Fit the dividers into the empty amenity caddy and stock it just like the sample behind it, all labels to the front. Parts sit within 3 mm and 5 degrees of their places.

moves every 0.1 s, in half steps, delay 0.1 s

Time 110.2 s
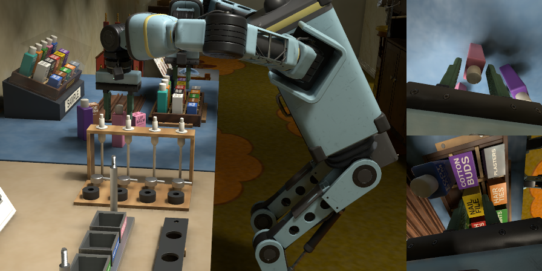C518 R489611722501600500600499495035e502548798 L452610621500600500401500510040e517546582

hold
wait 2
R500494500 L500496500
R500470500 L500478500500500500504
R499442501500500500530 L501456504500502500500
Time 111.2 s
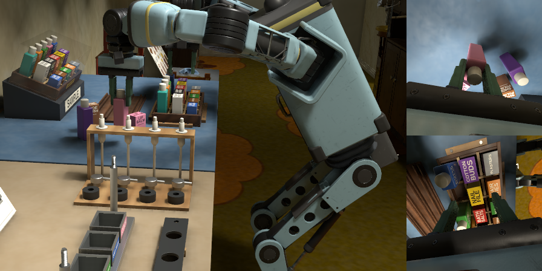C518 R489596725501600499600499496070e505542801 L453598626499600501402499520030e517542584

R497482593501500501500 L518460572499568499500
R494488596 L518462569500570500500e484480530
R494490596 L517464565500570500500e487478530
R496490595 L519466563500570500500e485480532
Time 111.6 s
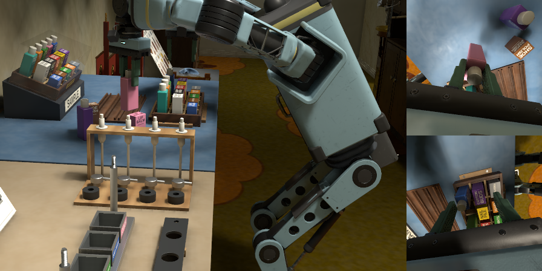C518 R488591745500600499600500496070e515542816 L457589642500600500424500565030e514537591

R496488595 L519466566501568499500
R494490590 L519464566501568499500
R497492575 L517464565500570500500
R498494555 L517466565500570500500
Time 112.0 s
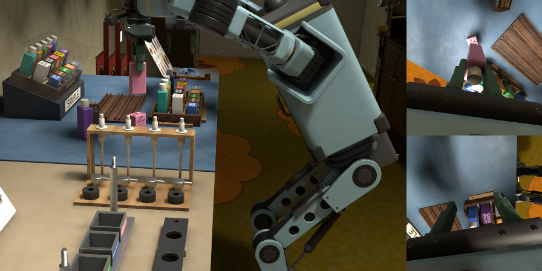C518 R487588766500600499600500496070e527546830 L461581656500600500467500595030e510533598

R498496528 L519470566500570500500
R498500507 L518476569501570499500e483486547
L520484571501570499500
R500500500 L520492573500570500500
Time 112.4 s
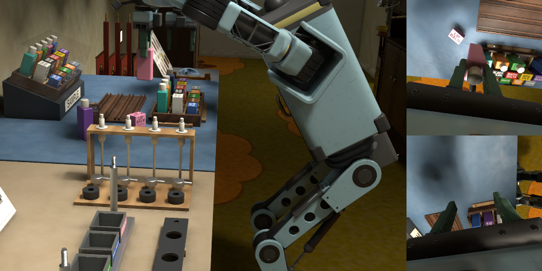C518 R486588773500600500600500496070e531548834 L465575671500600500521500598030e506531608

L520500573500568500500
L521500575500570500500
L520500573500570500500
L520500573503568500500
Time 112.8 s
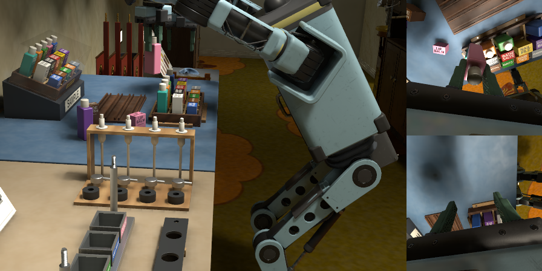C518 R486588773500600500600500496070e531548834 L468574686500600500563500578030e501531620

L521500572501568499500e489502557
L521500575500570500500
L523502584500568500500
L524506588500560500500
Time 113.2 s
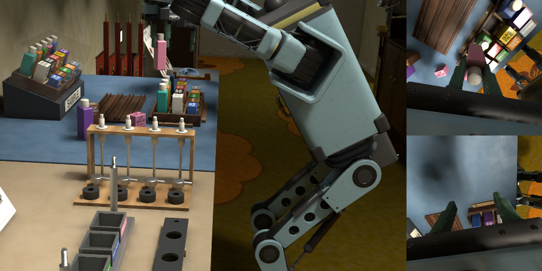C518 R486588773500600500600500496070e531548834 L473574704500600499596500528030e498532633

L522508576501540501500
L518510559503520500500
L509506532
L502502509500500500500
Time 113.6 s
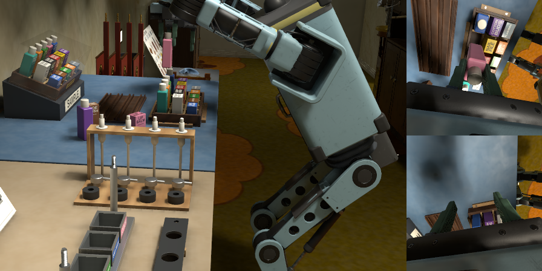C518 R486588774500600500600500495070e531548834 L477575721500600500600500496030e497534648

hold
hold
L500518497
L500542497
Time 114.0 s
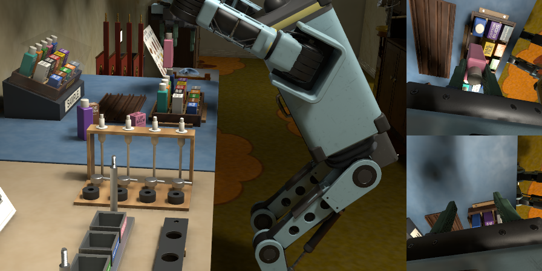C518 R486588773500600500600500496070e531548834 L478576722500600500600500496030e497534649

L500564497503500500500
L500578500e487530488
L500586500500500500500
L501582499
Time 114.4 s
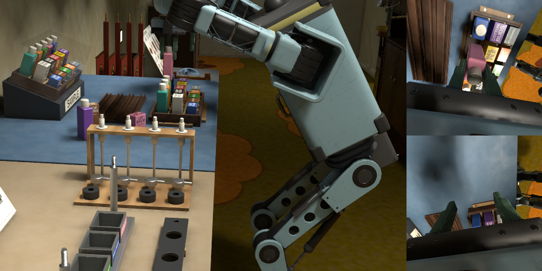C518 R486588773500600500600500495070e531548834 L478587722500600501600500496030e494540647

L501568499
L500548500
L500536500
L500528500500500500510
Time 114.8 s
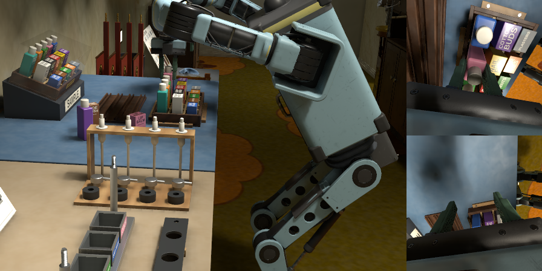C518 R486588773500600500600500495070e531548834 L478604722500600500600500496030e492547646

L500516500500500500506
L500500500
L500476500
L500454500
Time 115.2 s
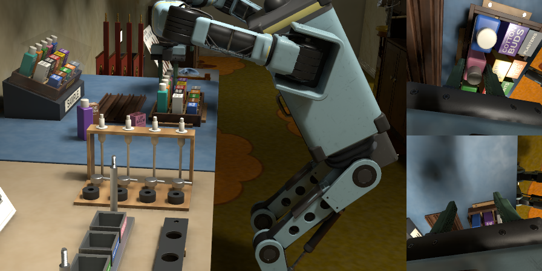C518 R486588773500600500600500495070e531548834 L478608722500600500600500496036e492549646

L500444500
L499444496500500500534
L496450469
L493460437
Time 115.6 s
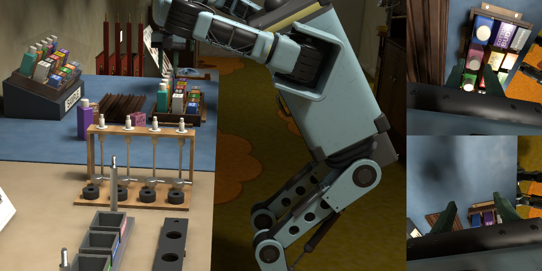C518 R486588773500600500600500495070e531548834 L478597721500600501600500496042e493544646

L487474410
L485488398e510492409
L484494394
L485494396
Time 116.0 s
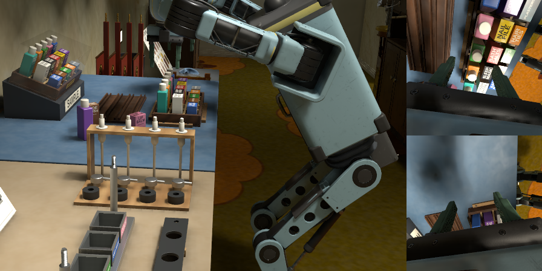C518 R486588773500600500600500496070e531548834 L476590703499600501600501496070e495541629

L485494396
L485494396499500499500
L484494394
L485494396e539506420
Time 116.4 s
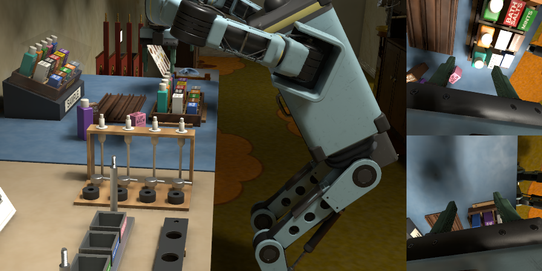C518 R486588773500600500600500495070e531548834 L473589683499600501600501496070e500543609

L487494394
L486494400
L487496413
L490496437
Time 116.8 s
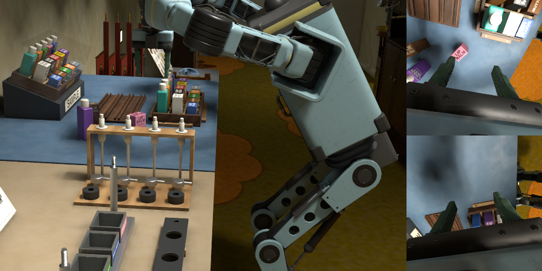C518 R486588773500600500600500495070e531548834 L470588657500600501600500496070e509546592

L495498467
hold
L500500500
hold
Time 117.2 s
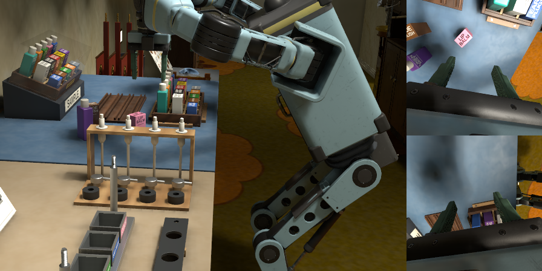C518 R486588773500600500600500495070e531548834 L469588648500600500600500496070e512547587

hold
hold
hold
hold
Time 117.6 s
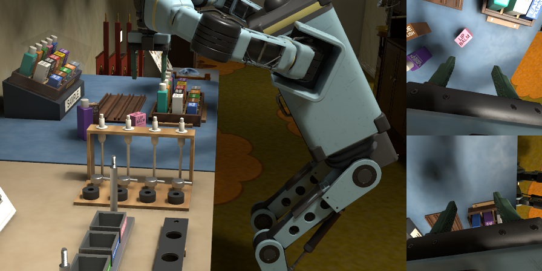C518 R486588773500600500600500495070e531548834 L469588648500600500600500496070e512547587

hold
hold
hold
hold
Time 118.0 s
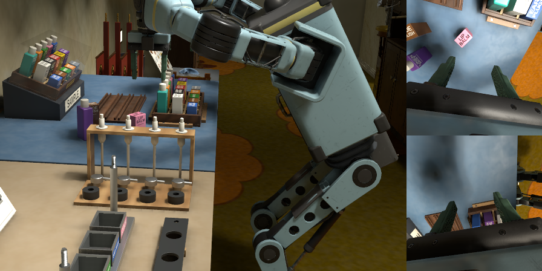C518 R486588773500600500600500495070e531548834 L469588648500600500600500496070e512547587

done
